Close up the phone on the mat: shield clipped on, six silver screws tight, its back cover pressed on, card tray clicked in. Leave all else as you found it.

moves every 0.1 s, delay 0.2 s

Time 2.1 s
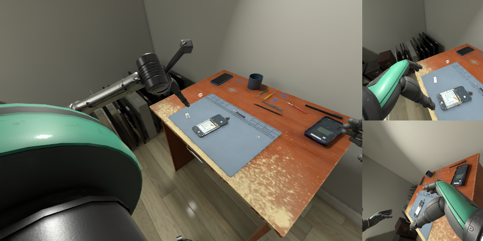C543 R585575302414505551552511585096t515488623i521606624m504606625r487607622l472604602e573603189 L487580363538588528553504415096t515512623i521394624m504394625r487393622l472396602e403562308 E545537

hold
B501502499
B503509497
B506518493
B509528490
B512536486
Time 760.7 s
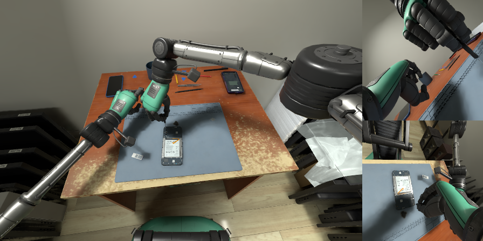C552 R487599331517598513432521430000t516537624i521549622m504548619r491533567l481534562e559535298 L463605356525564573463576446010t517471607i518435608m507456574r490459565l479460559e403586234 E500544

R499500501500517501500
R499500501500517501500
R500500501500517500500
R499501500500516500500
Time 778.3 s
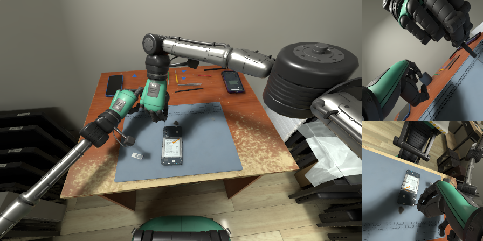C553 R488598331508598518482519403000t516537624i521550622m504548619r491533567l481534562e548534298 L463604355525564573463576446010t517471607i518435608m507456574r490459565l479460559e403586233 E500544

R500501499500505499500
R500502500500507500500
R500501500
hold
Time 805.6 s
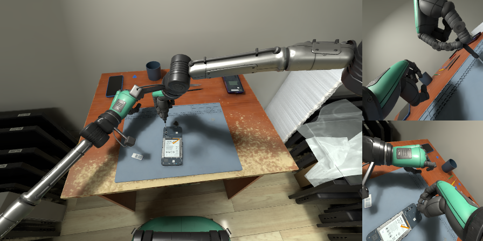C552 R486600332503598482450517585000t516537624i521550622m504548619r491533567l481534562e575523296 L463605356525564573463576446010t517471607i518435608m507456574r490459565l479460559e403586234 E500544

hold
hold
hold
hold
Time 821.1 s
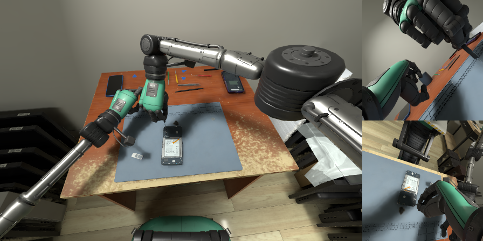C552 R487599332513598514471518406000t516537624i521550622m504548619r491533567l481534562e546535297 L463605355525564573463576446010t517471607i518435608m507456574r490459565l479460559e403586234 E500544

hold
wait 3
R500499500
R500499500500501500500
R500499500500502500500
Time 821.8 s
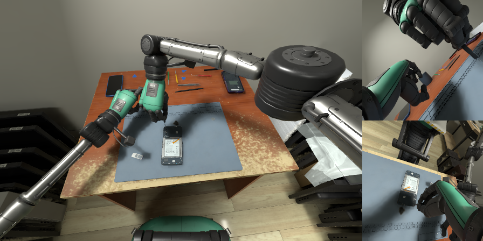C552 R487599332513598514471518406000t516537624i521550622m504548619r491533567l481534562e546535297 L463605355525564573463576446010t517471607i518435608m507456574r490459565l479460559e403586234 E500544

R500500499500503500500
hold
R500500500
R500500500501501500500
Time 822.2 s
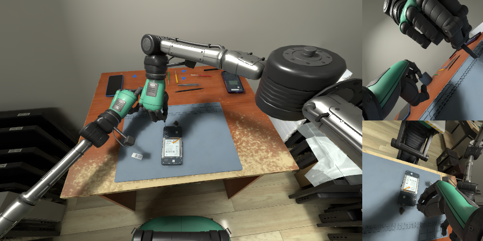C552 R487599331514598514468518407000t516537624i521550622m504548619r491533567l481534562e547535297 L463605355525564573463576446010t517471607i518435608m507456574r490459565l479460559e403586234 E500544

hold
R500499500500500500500
hold
hold
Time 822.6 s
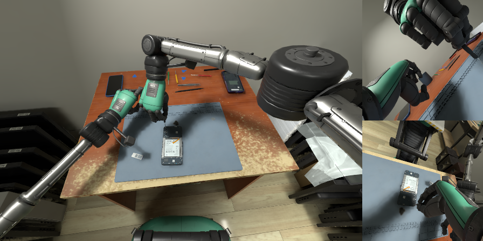C552 R487599332514598514467518407000t516537624i521550622m504548619r491533567l481534562e547535297 L463605355525564573463576446010t517471607i518435608m507456574r490459565l479460559e403586234 E500544

hold
R500500499500502500500
R500500499500504500500
hold
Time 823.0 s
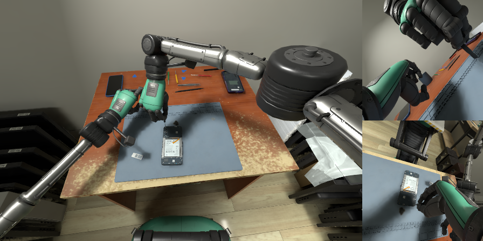C552 R487599331514598514466518408000t516537624i521550622m504548619r491533567l481534562e547535297 L463605355525564573463576446010t517471607i518435608m507456574r490459565l479460559e403586233 E500544

hold
R500500500500502500500
R500500500500504500500
hold
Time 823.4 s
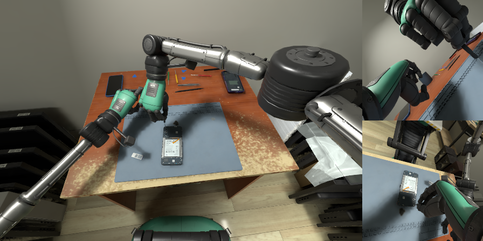C552 R487599331515598513463518409000t516537624i521550622m504548619r491533567l481534562e548536297 L463605355525564573463576446010t517471607i518435608m507456574r490459565l479460559e403586234 E500544

hold
R500499500500502500500
R500499500500504500500
hold
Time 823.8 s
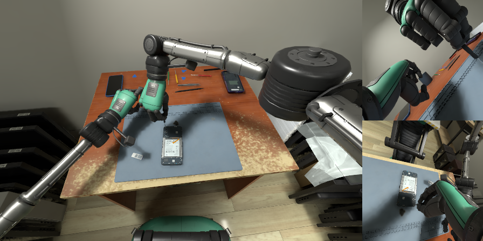C552 R487599331515598513460518410000t516537624i521550622m504548619r491533567l481534562e549536297 L463605355525564573463576446010t517471607i518435608m507456574r490459565l479460559e403586234 E500544

hold
hold
R500500500
R500501500
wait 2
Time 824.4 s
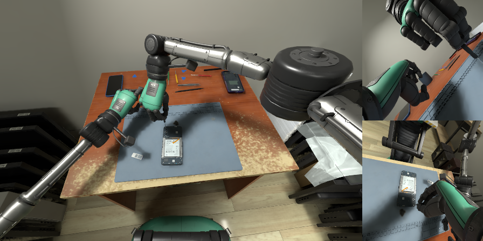C552 R487599332515598512458518411000t516537624i521550622m504548619r491533567l481534562e549536298 L463605355525564573463576446010t517471607i518435608m507456574r490459565l479460559e403586234 E500544

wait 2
R500501500
R501501500
R501501500500501500500
R501501500500504500500
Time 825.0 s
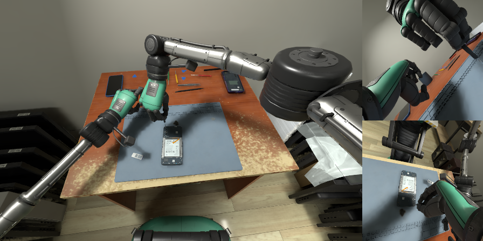C552 R487599332515598512458518411000t516537624i521550622m504548619r491533567l481534562e549536298 L463605355525564573463576446010t517471607i518435608m507456574r490459565l479460559e403586234 E500544

R500501500500507500500
R500501500500511500500
R500501500500514500500
R500501500500516500500
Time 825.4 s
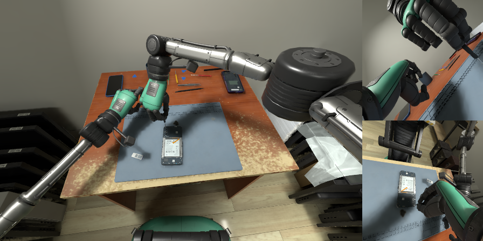C552 R487599332516598511450518415000t516537624i521550622m504548619r491533567l481534562e551536298 L463605355525564573463576446010t517471607i518435608m507456574r490459565l479460559e403586234 E500544

R499500500500516500500e512498500
R500500501500516500500
R500500501500516500500
R500501500500516500500
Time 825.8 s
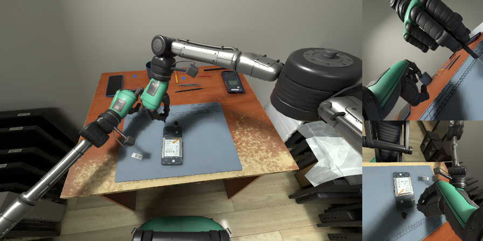C552 R487599331519598508433518428000t516537624i521550622m504548619r491533567l481534562e556536298 L463605355525564573463576446010t517471607i518435608m507456574r490459565l479460559e403585234 E500544

R499501500500516500500
R500500500500516500500
R500500501500516500500
R500500501500515500500e512497499
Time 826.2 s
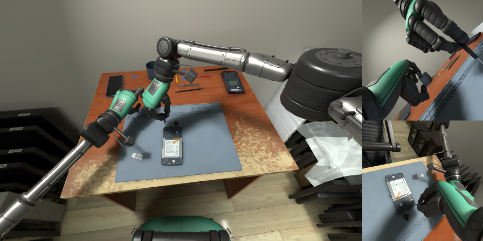C552 R487599331520598503417518447000t516537624i521550622m504548619r491533567l481534562e561536298 L463605356525564573463576446010t517471607i518435608m507456574r490459565l479460559e403586234 E500544

R500500500500515501500
R500500500500513500500
R500500500500510500500
R500500501500506500500
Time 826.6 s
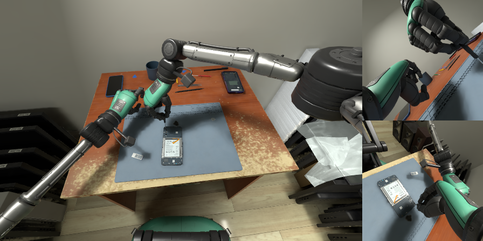C552 R487599331520598499409518464000t516537624i521550622m504548619r491533567l481534562e565536297 L463605355525564573463576446010t517471607i518435608m507456574r490459565l479460559e403586234 E500544

hold
hold
hold
R500501500500504500500
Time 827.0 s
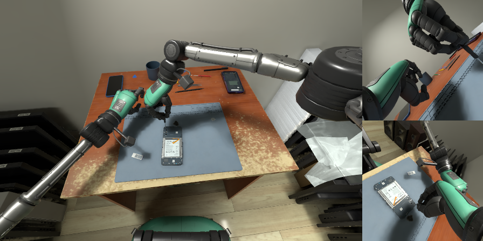C552 R487599331520598498407518467000t516537624i521550622m504548619r491533567l481534562e566535297 L463605356525564573463576446010t517471607i518435608m507456574r490459565l479460559e403586234 E500544

R499501500500508500500
R500500500500513500500
R500500500500516500500e510494499
R500500501500517500500
R500500501500517500500
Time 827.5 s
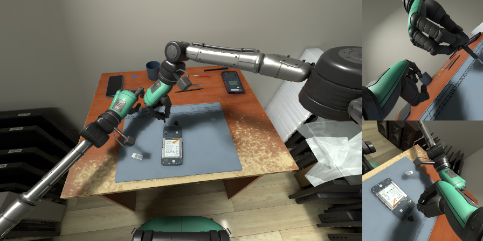C552 R486599331520598495404518480000t516537624i521550622m504548619r491533567l481534562e569535297 L463605356525564573463576446010t517471607i518435608m507456574r490459565l479460559e403586234 E500544

R500500500500517500500
R500500500500517500500
R500500501500517500500
R500500501500517500500e507491499
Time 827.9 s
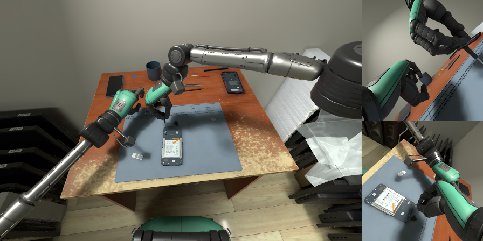C552 R486599331518598491402518503000t516537624i521550622m504548619r491533567l481534562e573533297 L463605356525564573463576446010t517471607i518435608m507456574r490459565l479460559e403586234 E500544

R500501500500518500500
R501500500500518500500
R500500500500517500500
R500500501500516500500
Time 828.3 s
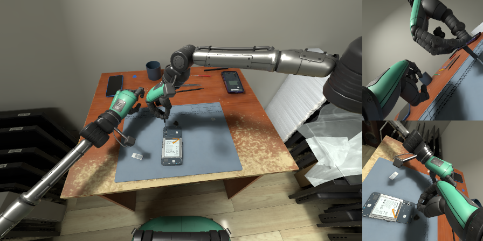C552 R486599331515598487405518527000t516537624i521550622m504548619r491533567l481534562e575529296 L463605355525564573463576446010t517471607i518435608m507456574r490459565l479460559e403586234 E500544

R500501501500514500500
R501500500500512500500
R501500500500507500500
hold
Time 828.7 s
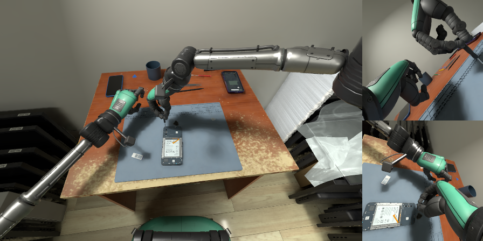C552 R486599332512598484414518548000t516537624i521550622m504548619r491533567l481534562e576527296 L463605355525564573463576446010t517471607i518435608m507456574r490459565l479460559e403586234 E500544

hold
hold
R499499500500501500500e500496500
R500498499501501501500e500495500
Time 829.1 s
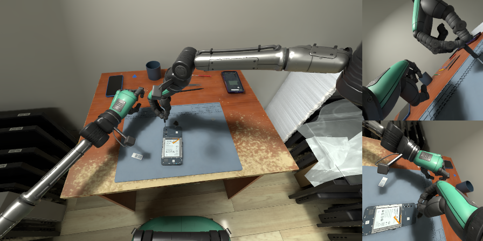C552 R486599332511598483415518550000t516537624i521550622m504548619r491533567l481534562e576526296 L463605355525564573463576446010t517471607i518435608m507456574r490459565l479460559e403586234 E500544

R500497499501497501500
R500497500501492500500
R500499499500482500500
R499499499500472500500
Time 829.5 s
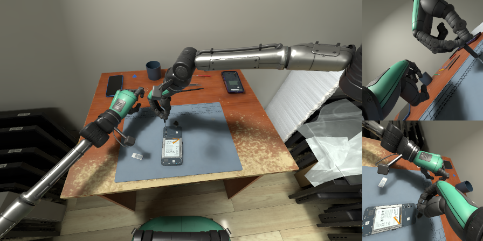C552 R486598331511598485414517548000t516537624i521550622m504548619r491533567l481534562e577526296 L463605355525564573463576446010t517471607i518435608m507456574r490459565l479460559e403586233 E500544

R500500499500461500500
R500499498500452500500
R500500498500447500500e471514505
R500500498500446500500
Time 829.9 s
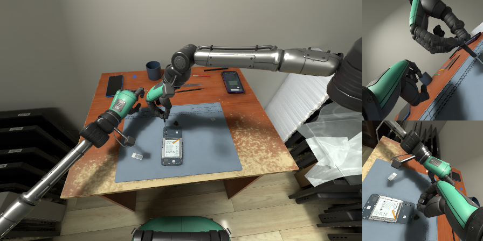C552 R486598332517598491402518509000t516537624i521550622m504548619r491533567l481534562e572533297 L463605356525564573463576446010t517471607i518435608m507456574r490459565l479460559e403586234 E500544

R501500498500446500500
R501500498500446500500
R502499499500446500500e457499500
R502500499500447500500
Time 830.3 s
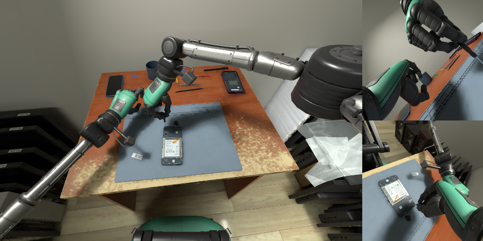C552 R487598331519598504422517440000t516537624i521550622m504548619r491533567l481534562e558536298 L463605355525564573463576446010t517471607i518435608m507456574r490459565l479460559e403586234 E500544

R502500500500454500500
R501500500501465500500
R501500500501481500500
R500500500501496500500
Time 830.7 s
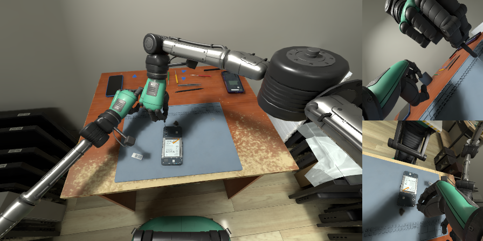C552 R487598332512598514477516404000t516537624i521550622m504548619r491533567l481534562e544536297 L463605355525564573463576446010t517471607i518435608m507456574r490459565l479460559e403586234 E500544

R501501501500505499500
R500501501500507499500
R500501500
R500500499500502500500
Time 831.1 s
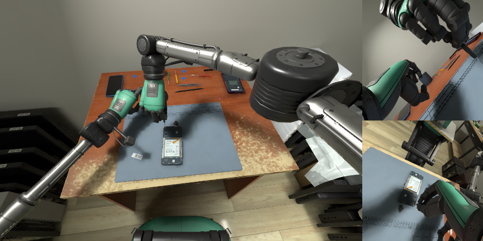C552 R487598332511598515483517403000t516537624i521550622m504548619r491533567l481534562e544536297 L463605355525564573463576446010t517471607i518435608m507456574r490459565l479460559e403586234 E500544

R500500500
R500500500
hold
R500500500500501500500e501496500
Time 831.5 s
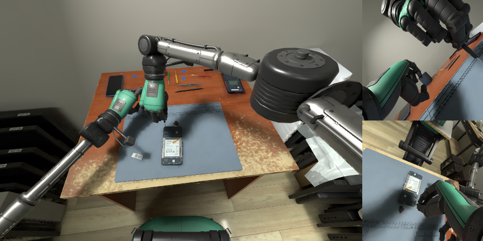C552 R487599332512598515480517403000t516537624i521550622m504548619r491533567l481534562e544536297 L463605355525564573463576446010t517471607i518435608m507456574r490459565l479460559e403586234 E500544

R500500500500503500500
R500499500500503500500
R501499500500502500500
hold
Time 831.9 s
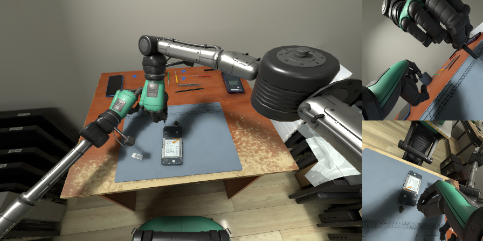C552 R487599332512598515478517404000t516537624i521550622m504548619r491533567l481534562e544535297 L463605355525564573463576446010t517471607i518435608m507456574r490459565l479460559e403586234 E500544

R500500500
hold
hold
R500499500500502500500
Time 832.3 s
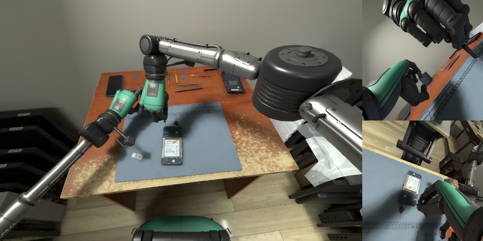C552 R487599332512598514477517404000t516537624i521550622m504548619r491533567l481534562e545535297 L463605355525564573463576446010t517471607i518435608m507456574r490459565l479460559e403586234 E500544

R500499500500503500500
R500500500500503500500
R500500499
hold
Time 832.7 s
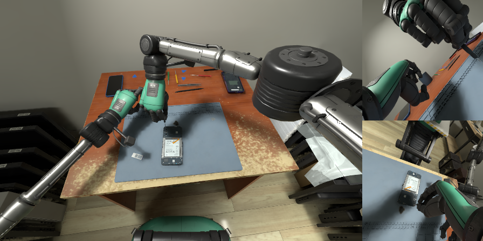C552 R487599332513598514474517405000t516537624i521550622m504548619r491533567l481534562e545535297 L463605355525564573463576446010t517471607i518435608m507456574r490459565l479460559e403586234 E500544

hold
hold
hold
R500500500500502500500
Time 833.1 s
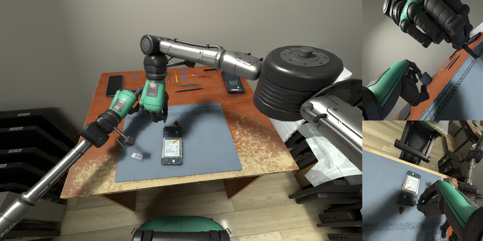C552 R487599332513598514474517405000t516537624i521550622m504548619r491533567l481534562e546535297 L463605355525564573463576446010t517471607i518435608m507456574r490459565l479460559e403586234 E500544

R500500500500504500500
hold
hold
hold
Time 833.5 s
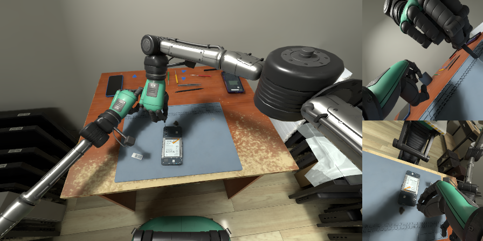C552 R487599332513598514470517406000t516537624i521550622m504548619r491533567l481534562e546535297 L463605355525564573463576446010t517471607i518435608m507456574r490459565l479460559e403586234 E500544

R500500500
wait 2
R500499500
hold
R500499500500501500500
R500499500500502500500
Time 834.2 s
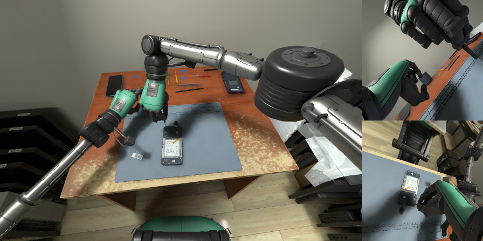C552 R487599332513598513470517406000t516537624i521550622m504548619r491533567l481534562e546535297 L463605355525564573463576446010t517471607i518435608m507456574r490459565l479460559e403586234 E500544

R500500500500503500500
hold
hold
hold
